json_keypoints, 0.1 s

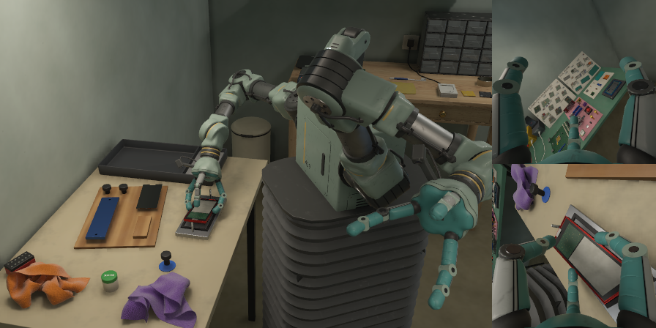R 375 -205 51, 36 63 -68, -36 -58 -73, 71, tips 0 -40 146, 40 20 147, -40 20 146. L 245 600 480, 87 49 -7, 48 -87 -13, 142, tips 0 82 147, 71 -41 147, -71 -41 147. Base. Camera 601 1049 915, -25 -83 -49, -96 29 -2
{"right": {"points": [331.7, -280.9, 133.0, 391.5, -178.4, 84.2, 359.1, -231.4, 17.9], "thumb": [0.0, -39.9, 145.7], "index": [40.5, 20.3, 146.8], "middle": [-40.2, 20.5, 146.2]}, "left": {"points": [140.9, 541.6, 488.7, 284.0, 529.6, 469.8, 206.7, 670.6, 490.4], "thumb": [0.0, 82.0, 146.6], "index": [71.1, -41.1, 146.5], "middle": [-71.1, -41.0, 146.5]}, "base": [0.0, 0.0, 0.000]}

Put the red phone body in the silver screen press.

{"right": {"points": [332.2, -282.5, 132.3, 389.8, -185.0, 77.3, 363.1, -230.1, 22.1], "thumb": [0.0, -39.6, 145.8], "index": [32.2, 18.7, 145.8], "middle": [-31.9, 18.5, 145.0]}, "left": {"points": [140.9, 541.6, 488.6, 284.0, 529.5, 469.9, 206.7, 670.5, 490.4]}}
